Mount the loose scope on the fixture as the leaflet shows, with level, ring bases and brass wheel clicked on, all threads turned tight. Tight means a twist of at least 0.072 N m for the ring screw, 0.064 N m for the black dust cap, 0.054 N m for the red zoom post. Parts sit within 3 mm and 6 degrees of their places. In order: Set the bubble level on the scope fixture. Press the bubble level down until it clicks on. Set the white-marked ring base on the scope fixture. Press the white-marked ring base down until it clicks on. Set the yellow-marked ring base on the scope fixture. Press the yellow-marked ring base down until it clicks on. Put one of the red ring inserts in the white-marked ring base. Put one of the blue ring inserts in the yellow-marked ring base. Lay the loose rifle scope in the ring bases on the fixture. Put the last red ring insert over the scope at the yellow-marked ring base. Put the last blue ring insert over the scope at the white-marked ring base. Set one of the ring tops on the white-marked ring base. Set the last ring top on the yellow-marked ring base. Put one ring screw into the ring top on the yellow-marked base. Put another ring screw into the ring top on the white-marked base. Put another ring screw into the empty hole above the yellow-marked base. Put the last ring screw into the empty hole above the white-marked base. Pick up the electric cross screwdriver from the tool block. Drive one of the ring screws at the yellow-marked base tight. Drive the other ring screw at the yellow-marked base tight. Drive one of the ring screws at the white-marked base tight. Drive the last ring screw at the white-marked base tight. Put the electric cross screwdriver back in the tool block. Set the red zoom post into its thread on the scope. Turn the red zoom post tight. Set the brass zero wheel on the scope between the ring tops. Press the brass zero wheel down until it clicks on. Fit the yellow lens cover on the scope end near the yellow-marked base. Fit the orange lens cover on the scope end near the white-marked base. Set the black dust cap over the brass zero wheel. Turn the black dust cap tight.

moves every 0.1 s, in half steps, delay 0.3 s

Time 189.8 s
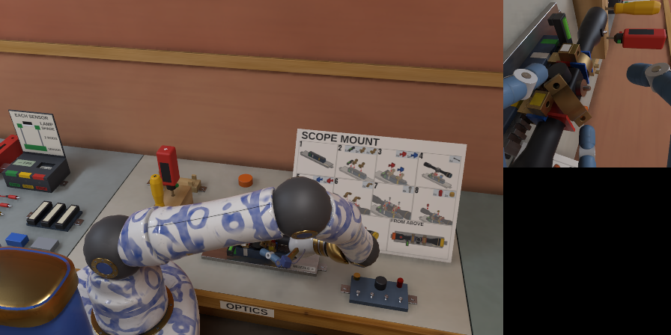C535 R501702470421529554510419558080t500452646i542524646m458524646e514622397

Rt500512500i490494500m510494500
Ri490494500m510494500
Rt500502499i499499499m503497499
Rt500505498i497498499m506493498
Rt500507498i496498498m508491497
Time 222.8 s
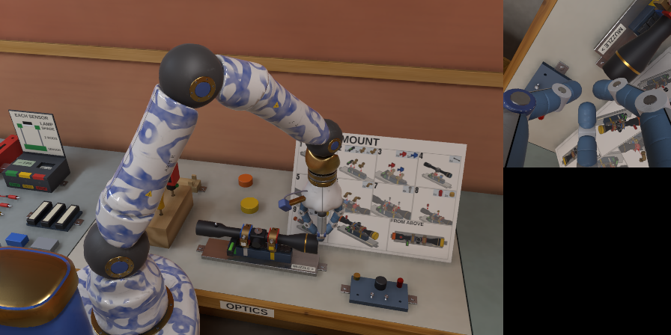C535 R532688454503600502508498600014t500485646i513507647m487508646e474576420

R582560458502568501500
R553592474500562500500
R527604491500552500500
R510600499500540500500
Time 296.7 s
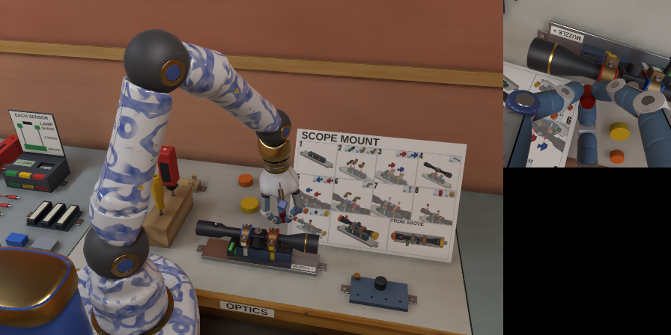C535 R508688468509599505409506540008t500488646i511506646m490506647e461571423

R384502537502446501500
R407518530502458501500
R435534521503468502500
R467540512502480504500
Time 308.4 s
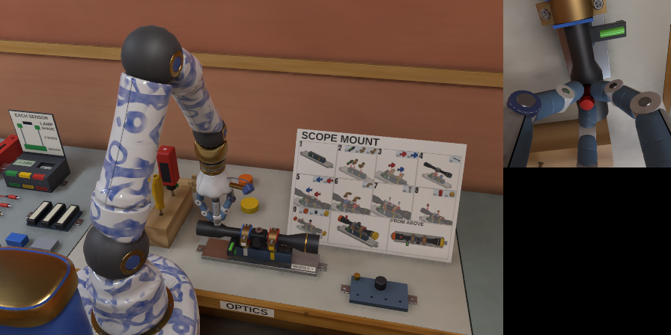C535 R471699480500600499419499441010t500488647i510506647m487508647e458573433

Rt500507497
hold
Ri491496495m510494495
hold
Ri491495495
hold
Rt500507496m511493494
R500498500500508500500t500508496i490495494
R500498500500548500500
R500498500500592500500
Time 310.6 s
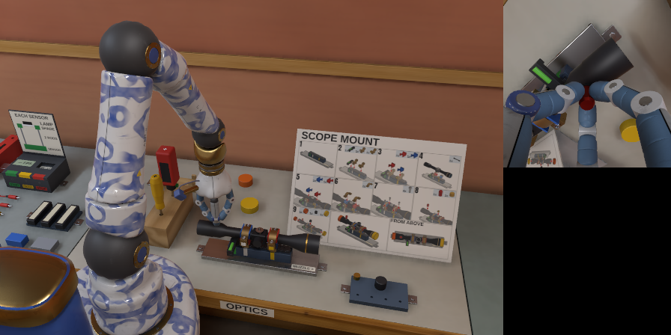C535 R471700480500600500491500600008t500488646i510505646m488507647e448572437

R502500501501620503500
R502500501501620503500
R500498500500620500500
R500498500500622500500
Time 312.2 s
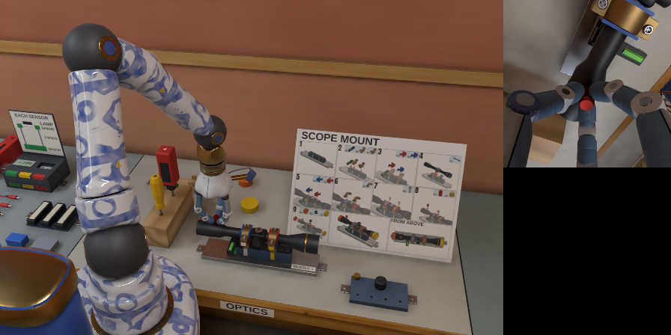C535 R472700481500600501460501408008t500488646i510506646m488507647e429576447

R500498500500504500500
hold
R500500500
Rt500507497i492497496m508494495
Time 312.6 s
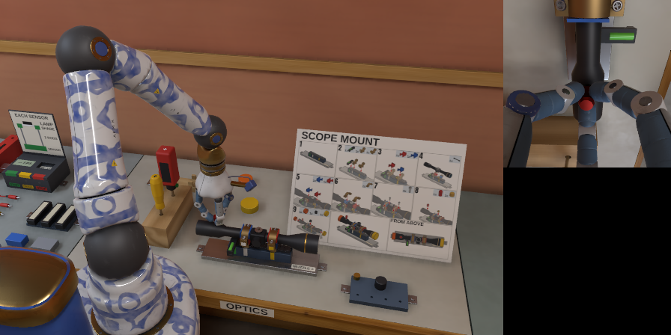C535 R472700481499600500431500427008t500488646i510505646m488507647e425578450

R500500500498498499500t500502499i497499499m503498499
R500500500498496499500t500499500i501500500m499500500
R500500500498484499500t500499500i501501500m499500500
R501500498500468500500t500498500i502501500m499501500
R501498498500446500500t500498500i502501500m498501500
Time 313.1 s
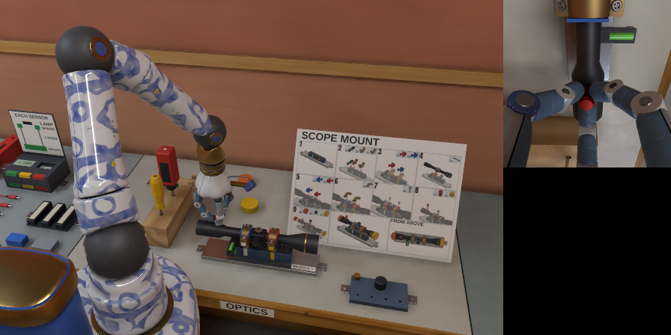C535 R472700481500600500431500428009t500488646i510505646m488507647e425578450

R500498500500426500500t500495500i505503500m496503500
R500500500500404500500t500495500m497502499
R500500500500388500500
R500498500501380498500
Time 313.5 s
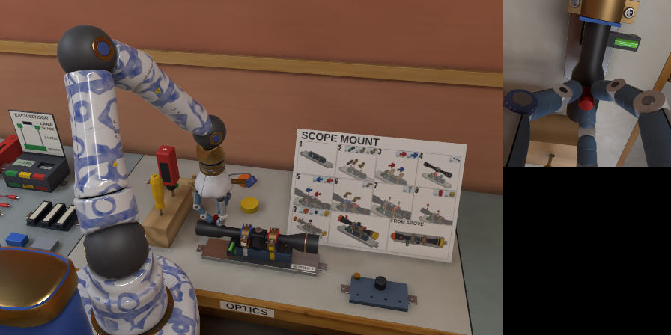C535 R472700480500600500450500414014t500485647i512507647m485508647e427577449

R500498500500380500500
R500500500500380500500
R500500500500380500500m501500500
R499498497500380500500
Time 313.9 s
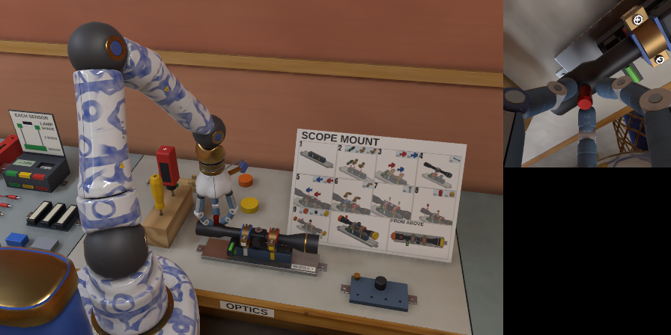C535 R472700481500600499514499401022t500481647i516509647m483510647e433575445

R501498498500380500500
R500500500500378500500
R500500500500378500500
R500500500499380502500
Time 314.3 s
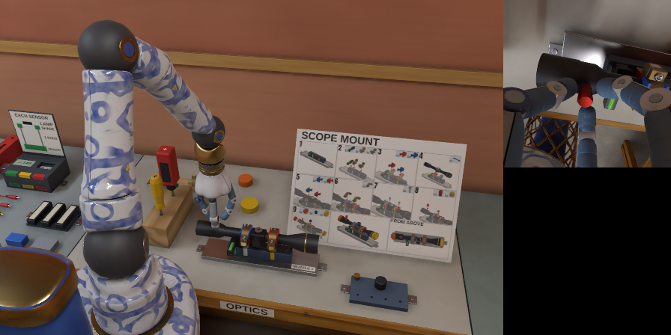C535 R471700481501600499585499448023t500481647i516509647m483510646e438573442

R500500500499380502500
R500500500500380500500
R501498498500378500500
R501498498500378500500
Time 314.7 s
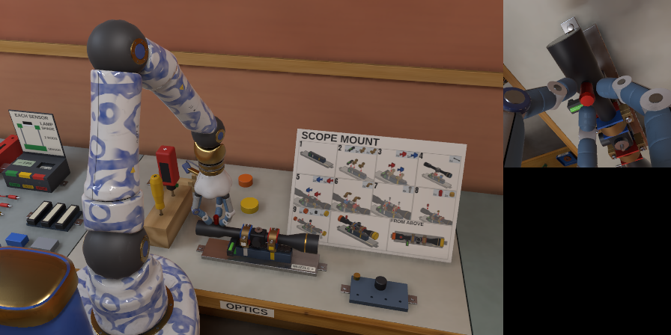C535 R471700480501600500590500544022t500481647i516509647m483510646e443572440

R502500501500380500500
R500500500500380500500
R500500500500380500500
R500500500500378500500
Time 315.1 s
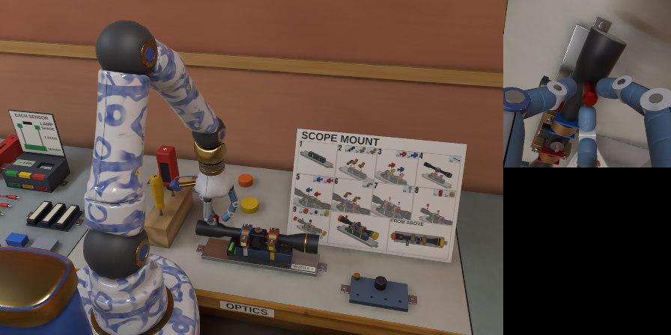C535 R471699480500600500522500597022t500481647i516509647m483510646e447572437

R500500500498378499500
R500500500498380499500
R500500500500380500500
R501500498500380500500
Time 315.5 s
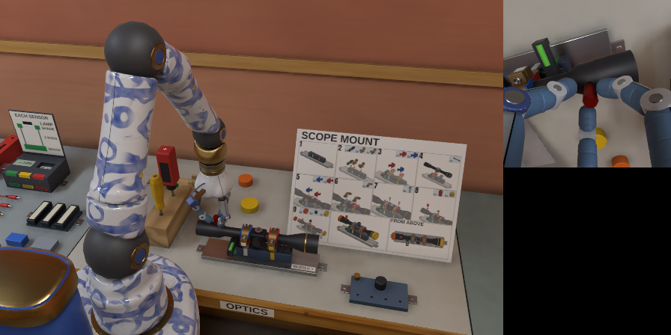C535 R471700480500600500439500579022t500481647i516509647m483510646e451572436

R501498498500380500500
R500498500500390500500
R500500500500408500500
R500500500500442500500
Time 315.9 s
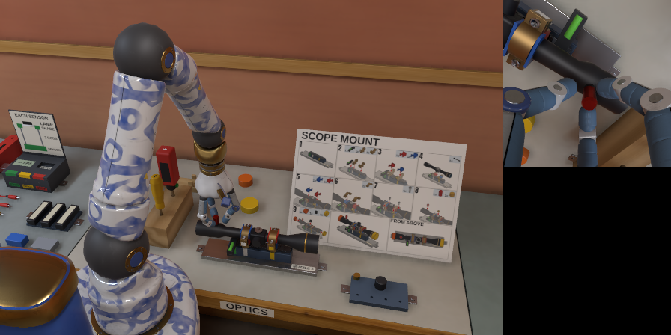C535 R471700480500600500400500503022t500481647i516509647m483510646e455572434

hold
hold
hold
Rt500505500i496498500m504497500
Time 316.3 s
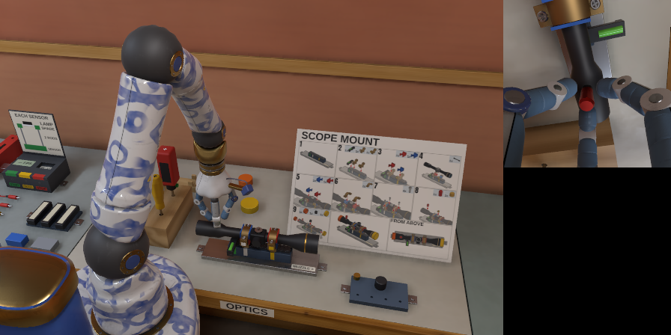C535 R471700480500600500419500441022t500481647i516509647m483510646e458573432

hold
Rt500505500i496498500
Rt500505500i495497500m499500500
Rt500505500m499500500
Rt500505500i495497500
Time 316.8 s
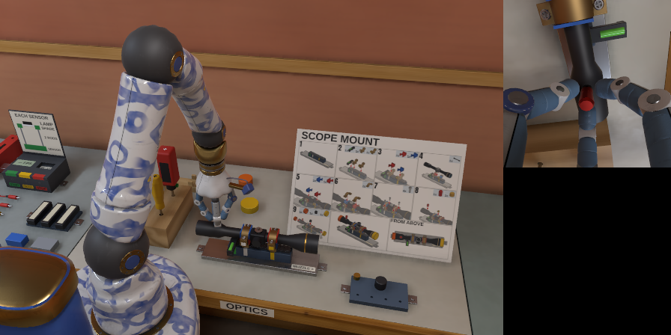C535 R471700480500600500420500440017t500484647i514508647m485509647e458573432

Rt500500499i495497500
Rt500503498i496497498m505497498
Rt500507496i492496494m510494495
Ri493496495
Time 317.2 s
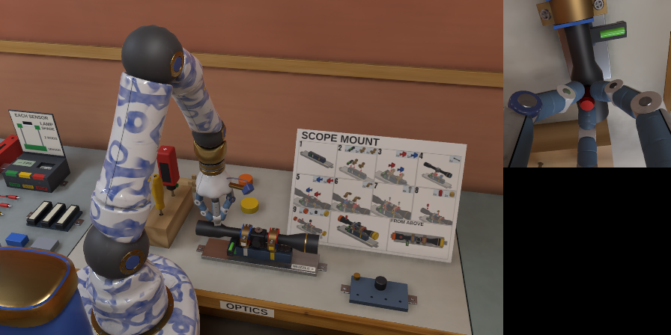C535 R471700480500600500420500441011t500489647i510506647m484509647e458573432

hold
Rm508496496
Ri493497496
hold
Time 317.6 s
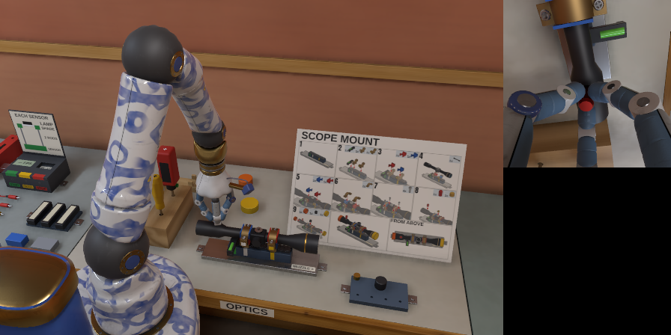C535 R472700480500600500420500441009t500489646i509505646m485508647e458573432

hold
hold
R498498499500548500500
R499500497500598500500
R499500497500620500500m508494496
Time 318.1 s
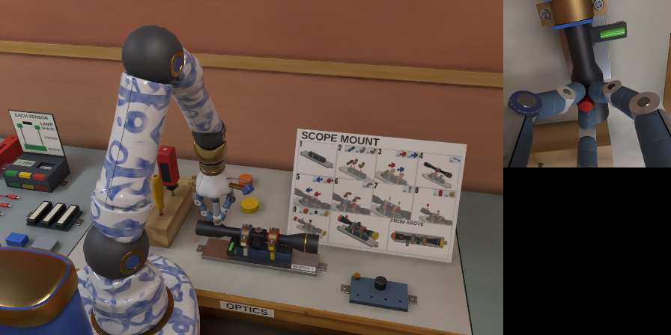C535 R471700480500600500420500441009t500489646i509505646m486508647e458573432

R498498499500620500500t500507497i491496495m509493495
R498498499500620500500t500508496i490495494m510491494
R498500499502622501500i489495494
R497500501502620501500
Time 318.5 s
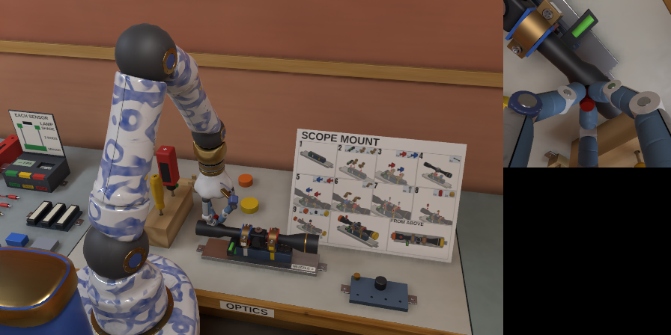C535 R471700480500600500400500504009t500490646i509505646m486509646e455572434

R499500502500620500500i489496494
R499500502500622500500
R499500502500622500500
R501498503501620503500
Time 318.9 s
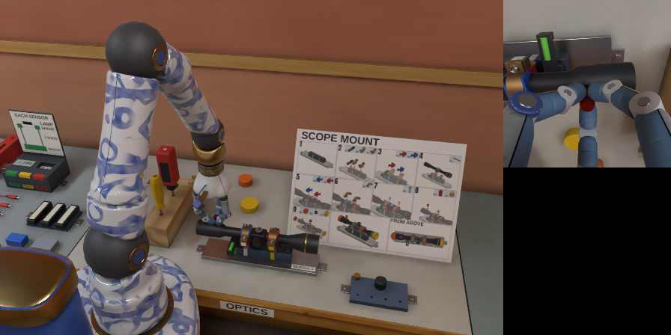C535 R471700480500600500431500572008t500490646i509505646m486509646e451572435

R501500503501622503500
R501500503500622500500
R501500503500620500500
R501500503500620500500
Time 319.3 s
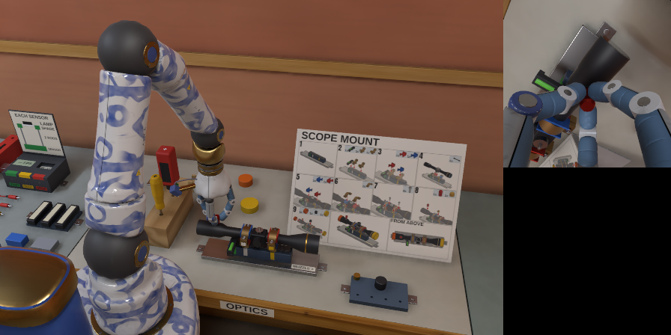C535 R471700480500600500513500599008t500490646i509505646m486509646e448572437

R501500503500622500500
R502498504500620500500
R503498502500622500500m509490494
R502500501502622501500
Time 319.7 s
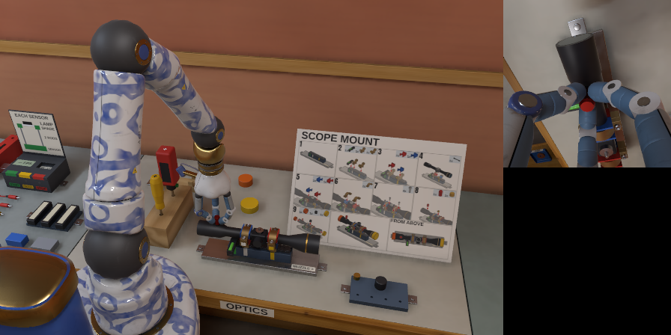C535 R471700481500600500590500543008t500490646i509505646m486509646e444572439

R503500499502622501500
R503500499500620500500i488497494
R503500499499620502500e468508518
R501500498500620500500
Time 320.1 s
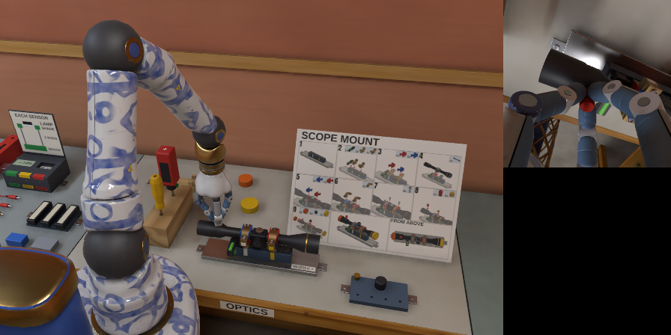C535 R471700481500600500594500467008t500490646i509505646m486508646e440573442

R501498498500620500500
R501500498500620500500
R499500497499620502500
R499500497499610502500
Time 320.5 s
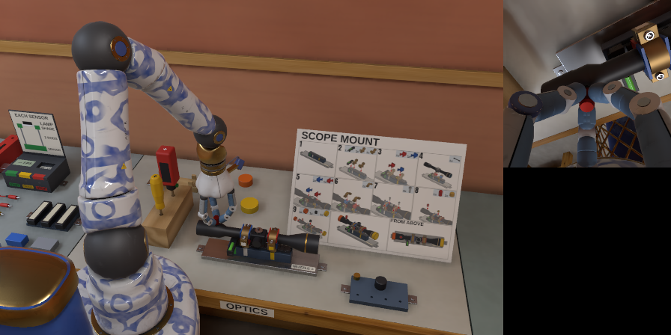C535 R472700481500600500524500403008t500490646i508505646m486508646e434575445

R499500497500594500500
R499500497498556499500
hold
R500500500500502500500t500506497i491497495m509493495
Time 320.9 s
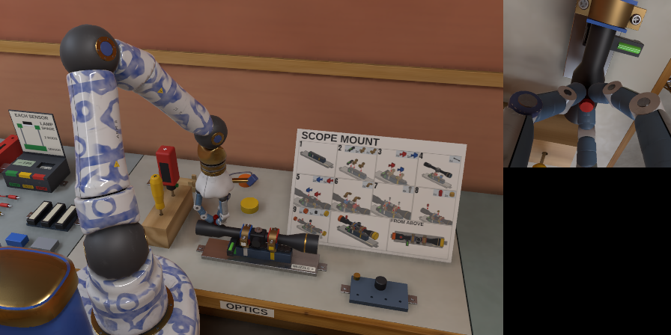C535 R472700481500600500444500417008t500490646i508505646m485508646e428577449

Rt500505498i493498496m508494496
hold
Rt500504498i495498497m507495497
Rt500501499i498499499m502498499
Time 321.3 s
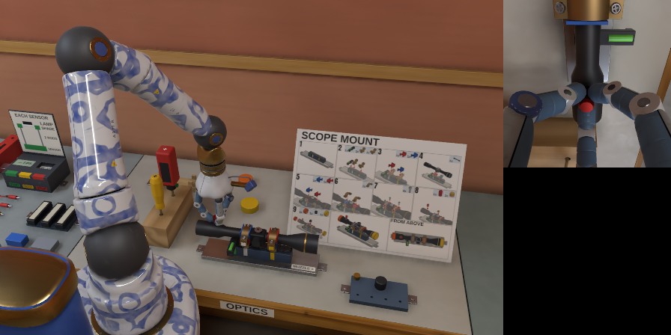C535 R472700480500600500431500427008t500490646i508505646m485508646e425578450

R500500500499498502500t500500499i500501500m499500500
R502500501500484500500t500499500i501501500m499501500
R502500501500468500500t500498500i501501500m498501500
R500498500500446500500t500497500i502501500
R500498500500424500500t500493500i506503500m496503500
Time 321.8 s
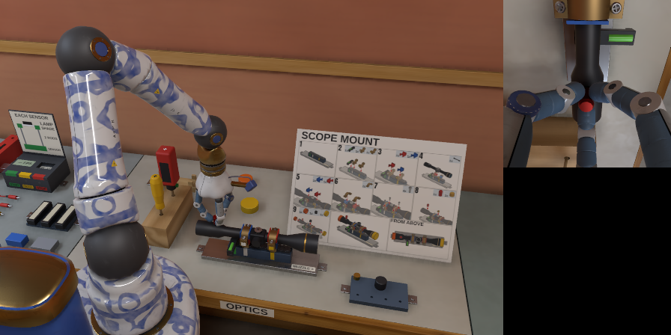C535 R472700480500600500433500426011t500489646i509506646m484508647e425578450

R500498500500404500500i506503500m497502500
R498500499501388498500i505502500m499501500
R497500501501380498500m502499499
R497498501500380500500
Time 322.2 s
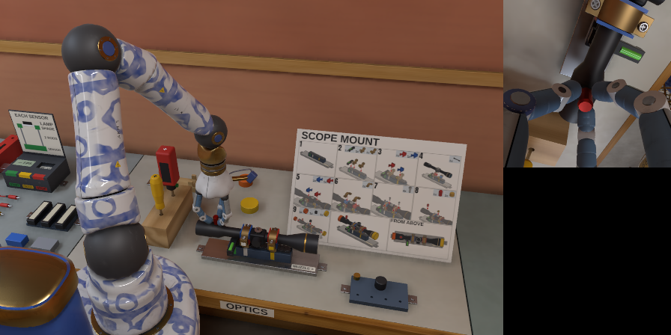C535 R472700480500600500472499404019t500484646i512508646m481510647e429577448

R500498500500380500500m502499500
R500500500502380501500i501500500
R498500499500380500500
R500500500500380500500m501500500
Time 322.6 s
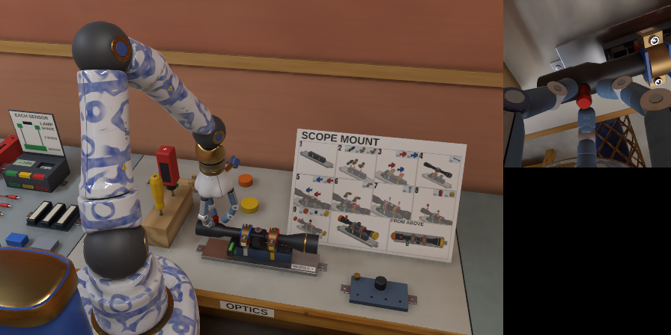C535 R472700481500600499555499417023t500481646i516509646m482510646e434574444

R500498500500378500500
R501498498500380500500
R501500498500380500500
R500500500500380500500
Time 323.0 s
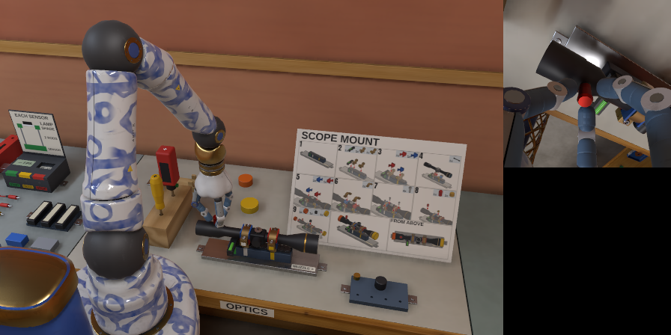C535 R471700481500600500599500490022t500481646i517509646m483510647e440573442

R500500500500378500500
R500500500500380500500
R500500500500380500500
R502500501500378500500
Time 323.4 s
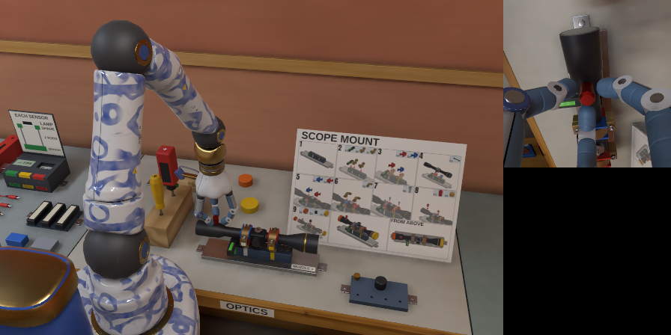C535 R471700481500600500571500571022t500481646i517509646m483510647e444572439

R500500500500378500500
R500500500500380500500
R501498498500380500500
R501498498500380500500
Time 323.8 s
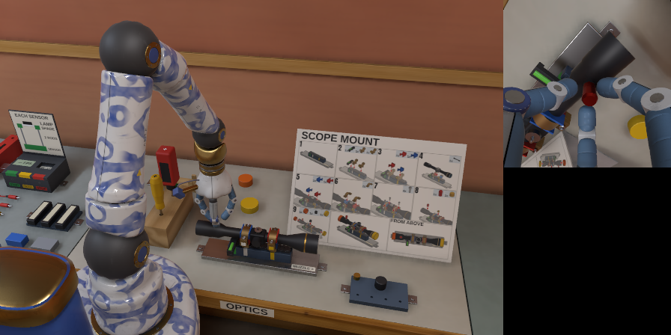C535 R471700481500600500501500600022t500481646i517509646m483510647e448572437

R500500500500380500500
R500500500500378500500
R500500500500378500500
R500500500500382500500
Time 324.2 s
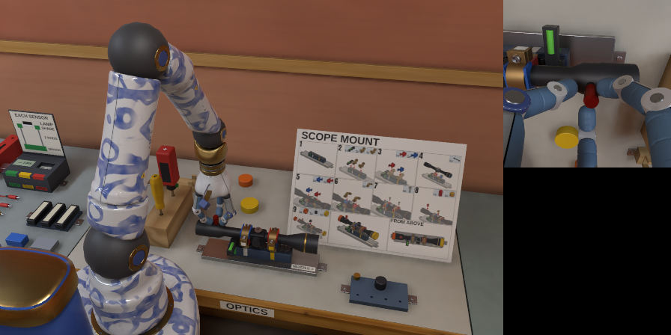C535 R471700480500600500417500555022t500481646i517509646m483510647e452572435

R500500500500392500500
R502498501501406498500
R500498500501442498500
R500500500500480500500
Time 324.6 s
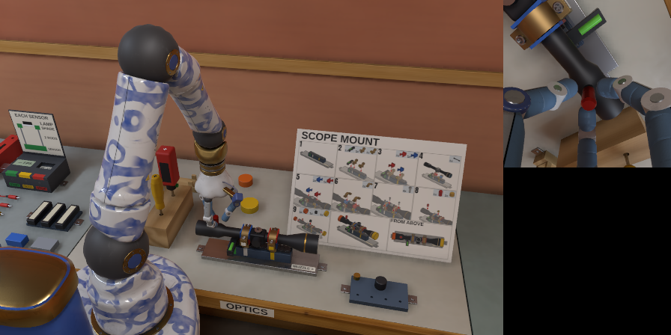C535 R471700481500600500404499472022t500481646i517509646m483510647e456573434

hold
hold
Rt500502500i498499500m502499500
Rt500504500i496498500m504498500
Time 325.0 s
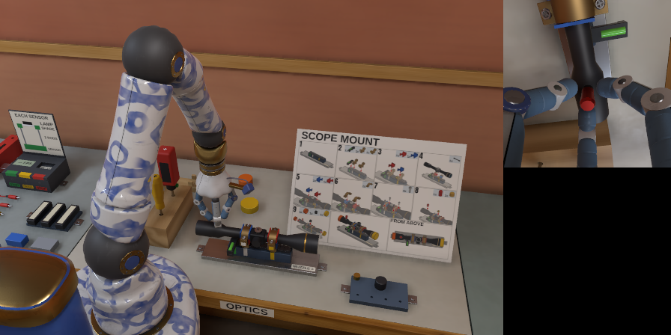C535 R471700481500600500420500440022t500481646i517509646m483510647e458573432

Rt500504500m504498500
Rt500504500i496498500m502499500
Rt500504500i496498500m500500499
R501500498t500504500i496498500
Rt500504500i496498500
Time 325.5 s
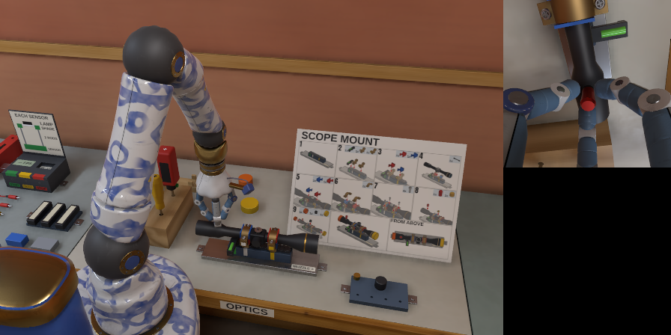C535 R471700481500600500420500441017t500484646i514508646m485509647e458573433

Rt500504500i496498500
Rt500501500i499500500
Rt500503498i495497497m505497498
Rt500506496i491495494m509494495
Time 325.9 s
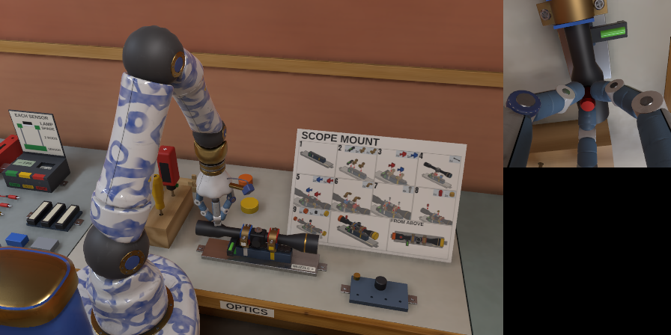C535 R472700481500600500420500441012t500489646i510506647m484509647e458573432

Rt500508496i489494493m512493494
hold
Rt500504498i493497496m507496497
hold
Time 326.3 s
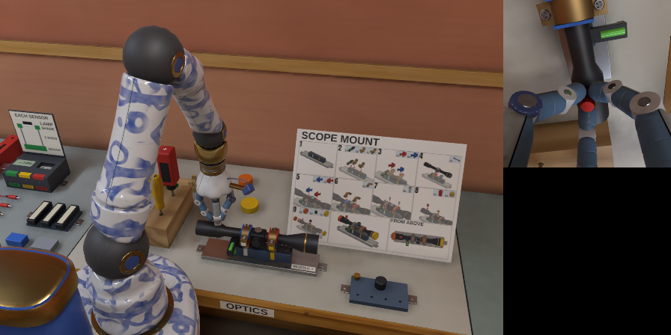C535 R472700481500600500420500441009t500490646i509505646m485508646e458573432

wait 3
R498498499500548500500
R498498496500598500500
R498498496500620500500
R498500496500620500500t500506497i491496496m509495496
R497500498500620500500t500507496i490496495m510495495
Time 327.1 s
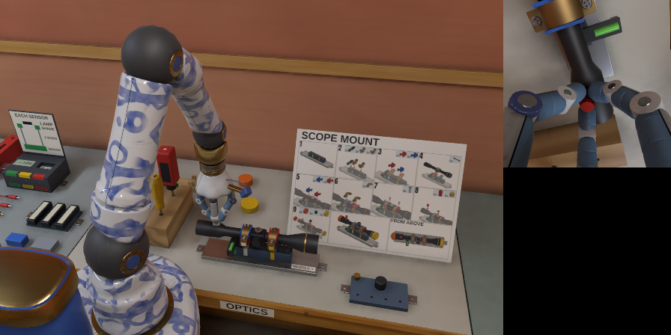C535 R471700480500600500408500461009t500490646i509505646m485508646e457573433

R497500498500620500500t500507496m510494495
R497498501500622500500i490495494
R497498501500622500500
R499500502501622503500
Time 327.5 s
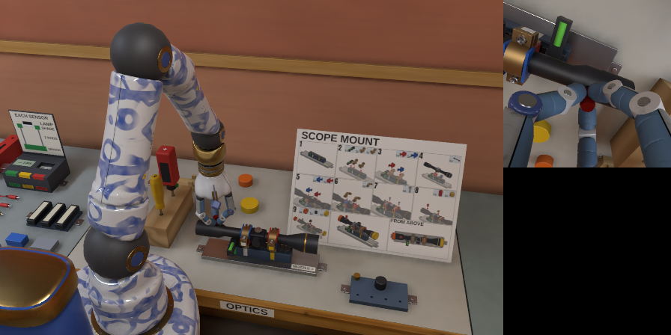C535 R471700480500600500407500536008t500490646i509505646m485509646e453572434

R498500503501622503500
R500498504500620500500
R500498504500620500500
R500500504500620500500
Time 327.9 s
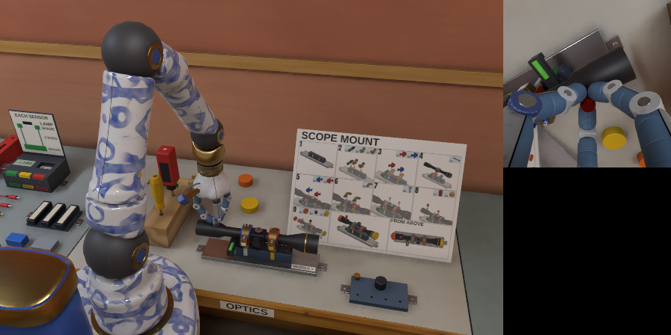C535 R470700480499600500480500598008t500491645i509505646m485509646e449572436

R501500503499620502500
R502500504499622502500i489497494
R502500504500622500500
R502500504500622500500
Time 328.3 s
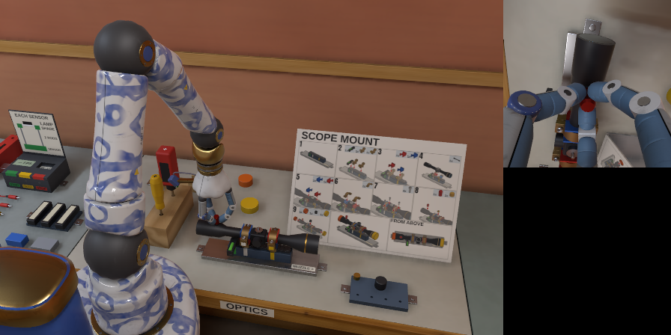C535 R470700481500600500563500578008t500490646i509504646m485508646e446572438

R503498502500620500500
R504498500500620500500
R504500500500622500500
R504500500500622500500
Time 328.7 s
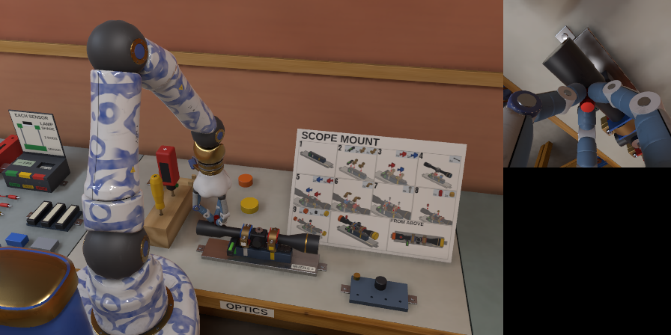C535 R471700482500600500600500500008t500490645i509505646m485508646e442573441

R504500500500620500500
R504500498500620500500e470508519
R504500498499620502500
R502500497499620502500
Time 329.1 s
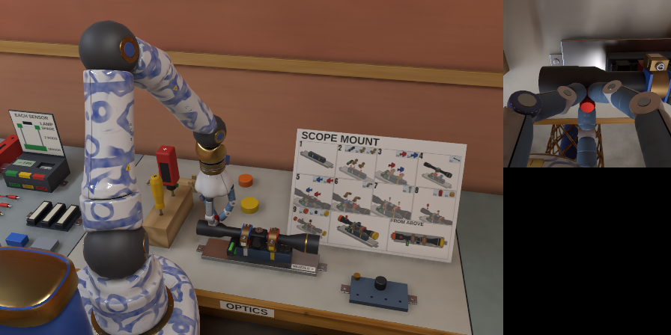C535 R472700482500600500563500422008t500490645i509505646m485508646e438574443

R500498496500618500500
R500500496500610500500
R499500497500594500500
R499500497498558499500
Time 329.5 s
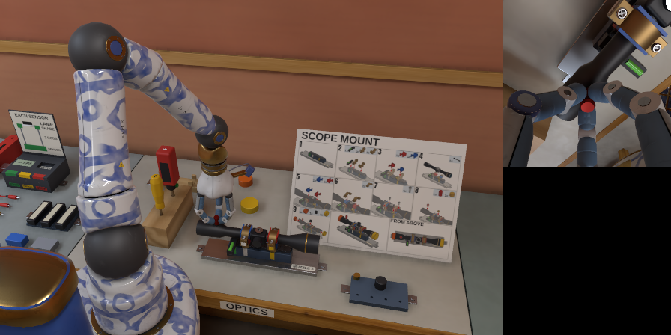C535 R472700481499600500491500400008t500490645i509505646m485508646e432576447

hold
R500498500500502500500t500505498i491497496m509494496
Rt500504499i493498497m507495497
hold
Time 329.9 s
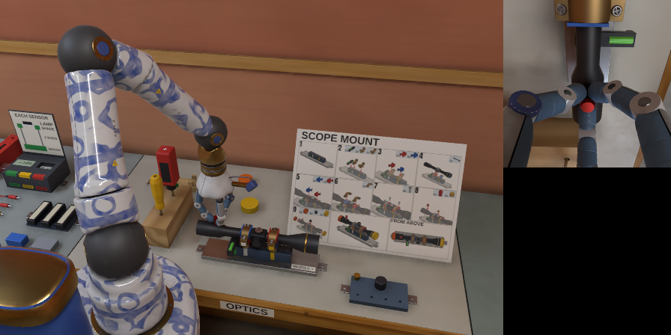C535 R472700480500600500431500428008t500490645i509505646m485508646e426578450

R500500500t500503499i496499498m505497498
R500500500499500502500t500501499i499500499m501499499
R500500500499494502500t500499500i501500500m499500500
R500500500500480500500t500498500i501501500m499501500
